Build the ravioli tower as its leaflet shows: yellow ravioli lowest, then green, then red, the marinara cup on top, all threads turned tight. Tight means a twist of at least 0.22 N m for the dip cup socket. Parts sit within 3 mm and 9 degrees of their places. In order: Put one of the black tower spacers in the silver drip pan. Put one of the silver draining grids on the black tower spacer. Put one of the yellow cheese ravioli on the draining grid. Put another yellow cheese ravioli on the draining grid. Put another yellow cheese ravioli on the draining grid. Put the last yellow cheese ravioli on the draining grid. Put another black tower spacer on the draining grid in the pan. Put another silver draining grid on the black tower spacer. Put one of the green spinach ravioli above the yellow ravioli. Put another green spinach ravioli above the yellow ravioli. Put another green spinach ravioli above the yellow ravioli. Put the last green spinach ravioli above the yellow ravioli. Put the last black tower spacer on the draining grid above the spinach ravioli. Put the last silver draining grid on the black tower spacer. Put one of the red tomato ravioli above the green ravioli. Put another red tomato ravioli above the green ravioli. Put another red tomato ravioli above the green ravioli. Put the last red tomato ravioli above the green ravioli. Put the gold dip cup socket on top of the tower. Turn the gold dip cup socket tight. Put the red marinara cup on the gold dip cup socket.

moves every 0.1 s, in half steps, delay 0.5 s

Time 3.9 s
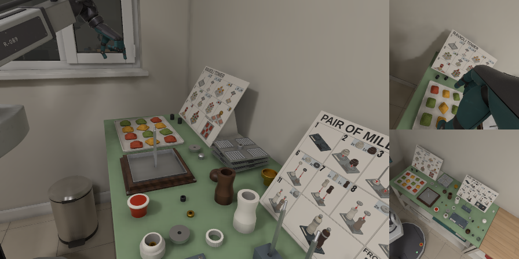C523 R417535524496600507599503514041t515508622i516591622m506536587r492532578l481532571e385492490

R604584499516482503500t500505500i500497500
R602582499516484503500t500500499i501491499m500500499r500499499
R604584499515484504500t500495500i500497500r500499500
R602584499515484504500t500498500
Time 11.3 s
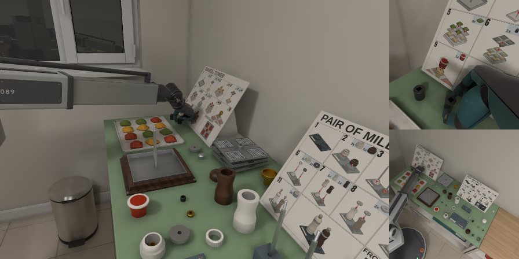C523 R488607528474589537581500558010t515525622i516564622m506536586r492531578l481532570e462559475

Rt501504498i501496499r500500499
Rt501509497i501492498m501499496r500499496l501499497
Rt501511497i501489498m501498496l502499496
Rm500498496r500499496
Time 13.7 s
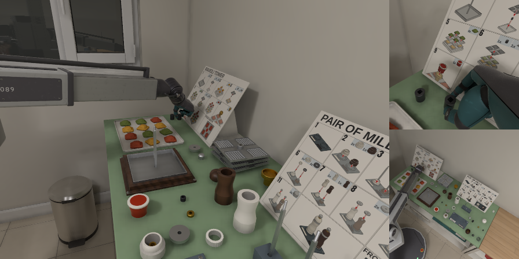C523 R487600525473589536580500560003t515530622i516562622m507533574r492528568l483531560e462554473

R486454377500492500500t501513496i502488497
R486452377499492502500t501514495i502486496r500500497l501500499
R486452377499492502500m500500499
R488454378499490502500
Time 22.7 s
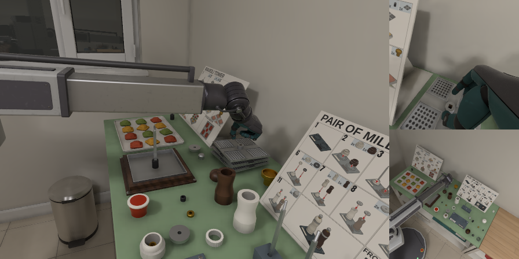C523 R546587442482589541594503534018t515521622i515574623m506536586r492532579l482532570e505541403

hold
hold
R501506498500502500500
R501514498
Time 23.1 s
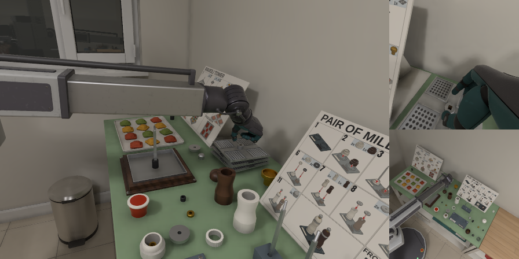C523 R546589443483589542594503533018t515521622i515574623m506536586r492532579l482532570e506543404

R503522497500504500500
R503526497
R501524498
R501518498
R501508498
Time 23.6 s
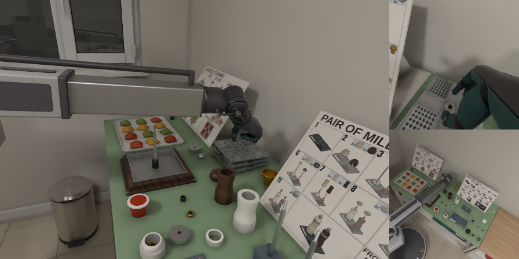C523 R546590442483589542595503532018t515521622i515574623m506536586r492532579l482532570e506543404

hold
Rt500501500
Rt500504500i500497500
hold
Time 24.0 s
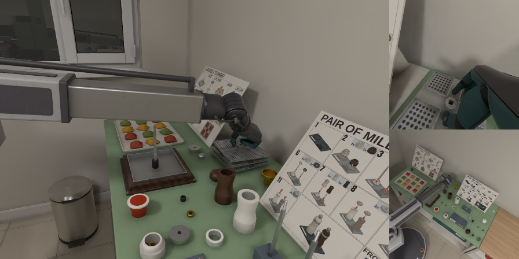C523 R547595442484589542595503531018t515521622i515574623m506536586r492532579l482532570e505548404

Rt500504500i500497500
Rt500503500i500497500
Rt500503500i500497500
Rt500503500i500497500
Rt500503500i500497500
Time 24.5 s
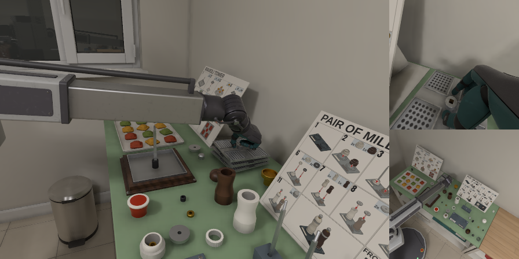C523 R547596442484589542595503531016t515523622i515572623m506536586r492532579l482532570e505549404

Rt500503501i500496500
Rt500504500i500496499
Rt500499500i501495499
Rt500504498r500500499
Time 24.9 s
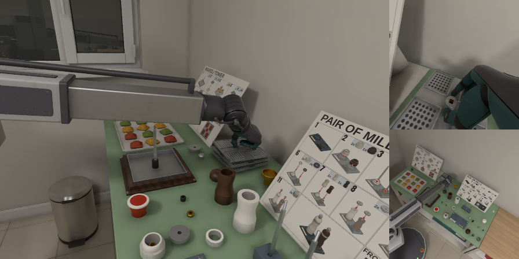C523 R547596442484589542595503531010t515527622i515569623m506536586r492532579l482532570e505549404

Rt501510497i501491499m500499496r500499496l501500497
Rt501515495i501488498m500498496l502499496
Ri501487497m500498496r500499496
Rt501514496i502486497m500498496r500499496l501499496
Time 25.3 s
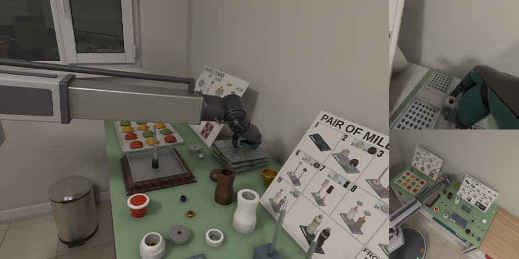C523 R547596442484589542595503531006t515529622i515566623m506536587r492532579l482532570e505549404

Rm500498496r500499496l501499496
Rm500499496r500499496l501499496
Rt502515495m501499496r500499496l501500496
Ri502488497m501499496r500499496l501500497
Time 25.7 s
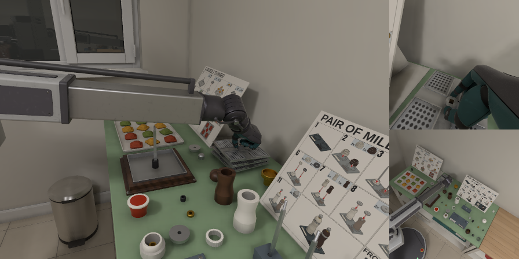C523 R547596442484589542595503531004t515530622i515564622m506535583r492531576l483531567e505549404

Rm500499496r500499496l501500497
R499500498m500499496r500499496l500500498
hold
Rm500500497r500500496l500501499
hold
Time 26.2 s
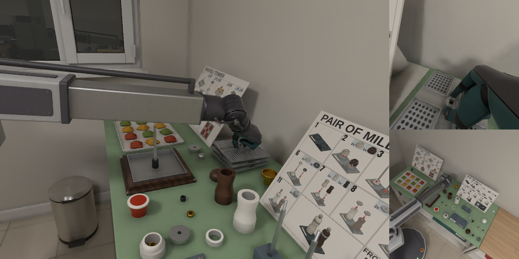C523 R547596442484589542595503531003t515530622i516563622m506533578r492529571l484530562e505549404

hold
R499486498i502486497m500501498r500500497l500500499
R499472496
R496464493
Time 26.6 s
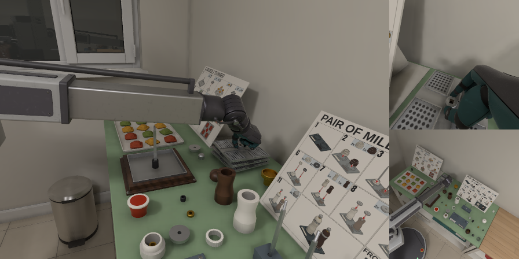C523 R546596442484589542595503531002t515531622i516564622m507532573r492528567l483530558e505549404

R488462484
R472454467499498502500
R458444452
R451440446500498500500
R454444449500496500500
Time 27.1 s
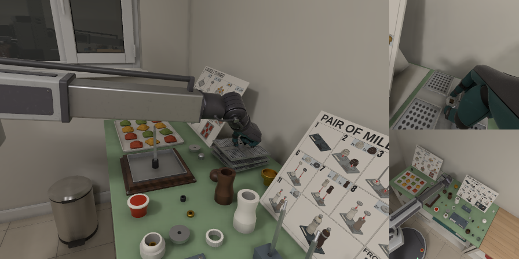C523 R546593442484589542595503531002t515531622i516564623m507533570r492528564l483531556e505546404

R468458461
R480474475
R491486489
hold
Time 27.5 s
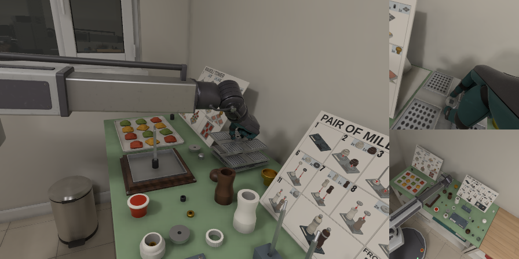C523 R541584436483590541595503531003t515530622i516564622m507533570r492528564l483531556e499538398

hold
hold
B499500500
Rt503514495i501488497 B494503500
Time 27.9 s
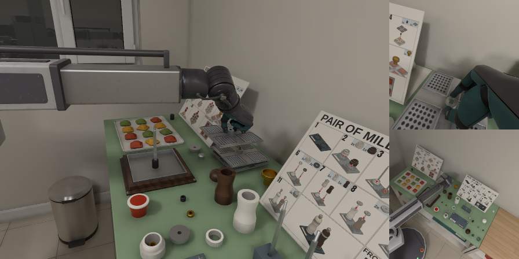C523 R533574428483590541594503533003t515530622i516564622m507533570r492528564l483531556e492530391

B484510500
B472517500
R493494502 B463522501
B458526501
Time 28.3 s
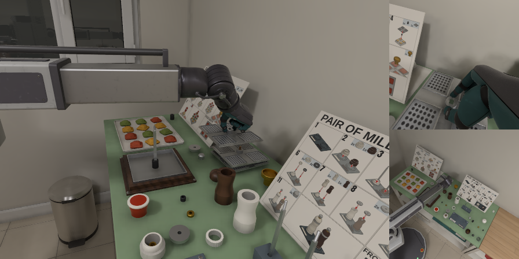C523 R533574428483590541594503533003t515530622i516564622m507533570r492528564l483531556e492530391

B456527500
B456527500
B461524501
B468519501
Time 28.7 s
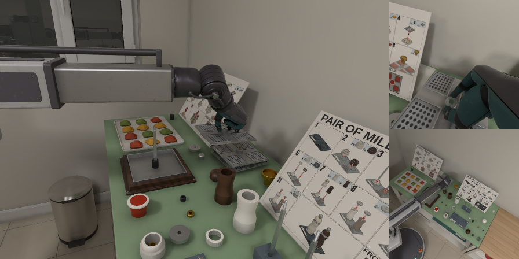C523 R526574431482589541594503533003t516530622i516563622m507533570r492528564l483531556e485529394

B479513500
B490506500
hold
hold
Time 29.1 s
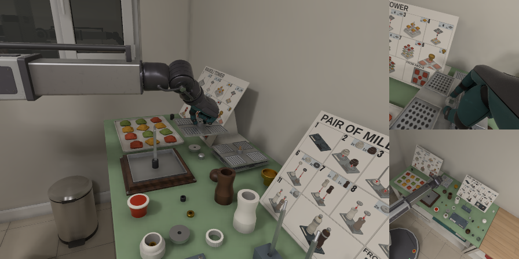C523 R506574442483590541594503533003t516530622i516563622m507533570r492528564l483531556e466530405

hold
hold
R496488491
R490476478
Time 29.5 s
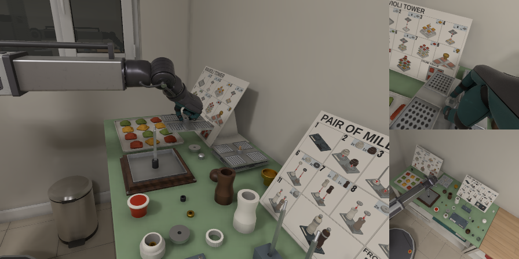C523 R496574448483590541594503533003t516530622i516563622m507533570r492528564l483531556e456530410

R480456461
R470440445
R456444437500498500500
R444462434
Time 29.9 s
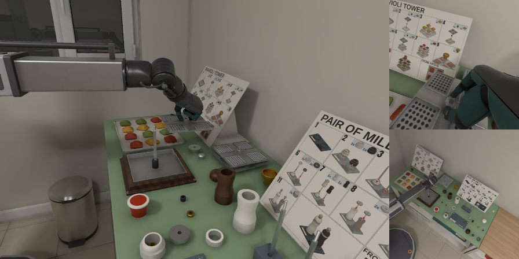C523 R496574448483590541594503533003t516530622i516563622m507533570r492528564l483531556e455530411

R433482428500496500500
R427498429
R438506442
R459510461
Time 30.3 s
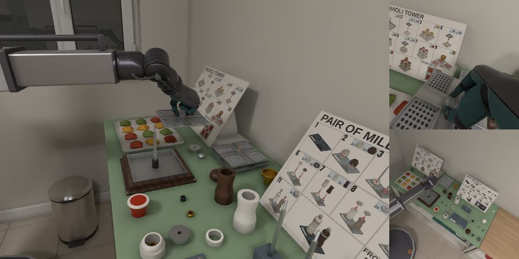C523 R492565440483590541594503533003t516530622i516563622m507533570r492528564l483531556e451522404

R481514480
R493516494500498500500
R501512498
hold
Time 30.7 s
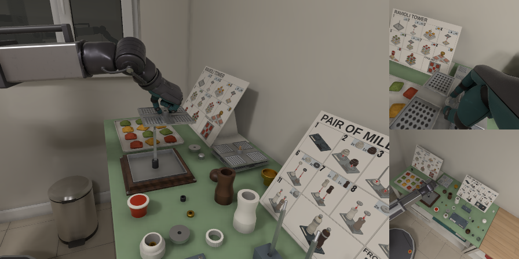C523 R478561425483590541594502535003t516530622i516563622m507533570r492528564l483531556e437519391

hold
hold
hold
hold
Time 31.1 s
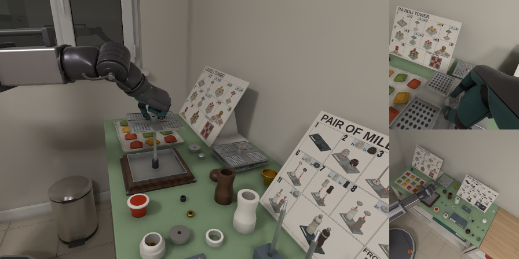C523 R472564421483590541594502535003t516530622i516563622m507533570r492528564l483531556e431521387

R502500501
hold
Rt501515495
hold
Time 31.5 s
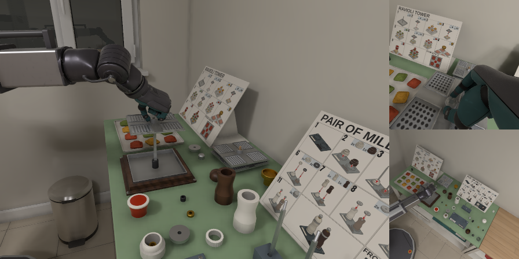C523 R472564420483590541593502536003t516530622i516563622m507533570r492528564l483531556e431522387

hold
hold
R502502499501498498500
R502504499501496498500
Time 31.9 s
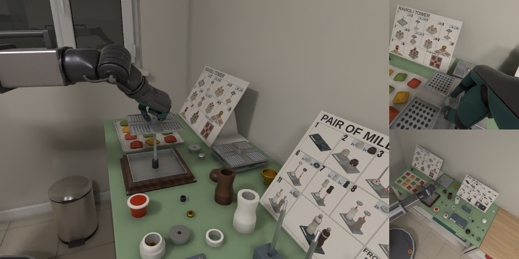C523 R472564421482590540593502536003t516530622i516563622m507533570r492528564l483531556e431522387

R501506498501496498500
R501508498
R501510498500498500500
R501510498
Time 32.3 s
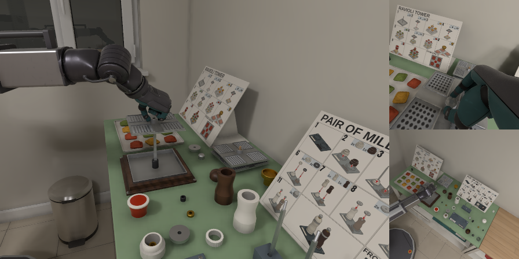C523 R472564421482590540593502536003t515530622i516563622m507533570r492528564l483531556e431522387

R501510498
R502508499
R502508499
R501510498
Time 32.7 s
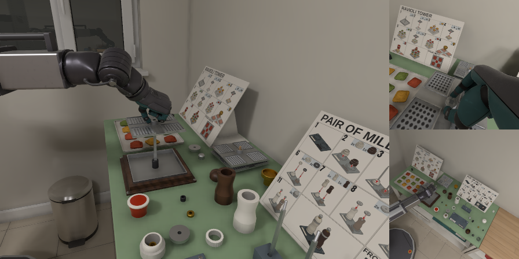C523 R472566421483590540593501538003t515530622i516563622m507533570r492528564l483531556e432523386

R501510498
R501510498
R501510498
R501508498
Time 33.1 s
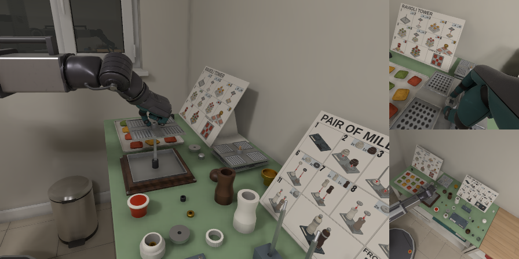C523 R472568421482590540592501538003t515530622i516563622m507533570r492528564l483531556e432525386

R501506498
hold
hold
hold
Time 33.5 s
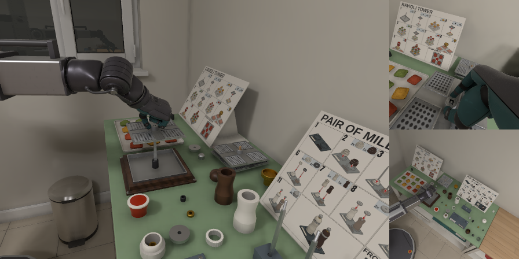C523 R472571421482590540592501538003t515530622i516563622m507533570r492528564l483531556e432527386

R502512499
R502526499
R500540500
R500552500
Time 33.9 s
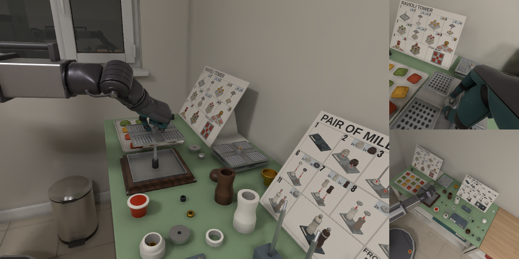C523 R472572421482590540592501538003t515530622i516563622m507533570r492528564l483531556e432529386

R501558498500498500500
R501558498
R501554498
R501548498
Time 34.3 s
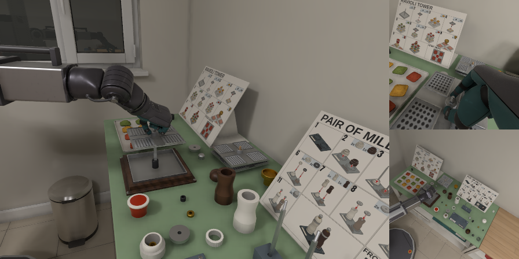C523 R472577421482590540592501538003t515530622i516563622m507533570r492528564l483531556e432531386

R501536498
R500526500
hold
R501502498500498500500
